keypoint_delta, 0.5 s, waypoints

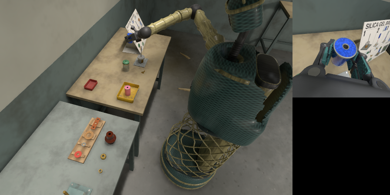R -100 781 1374, -56 57 60, 73 0 68, 46. Base. Camera 1014, 4 74 67, 100 -5 0

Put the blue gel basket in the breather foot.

R610510504487501463461501473 B500500500
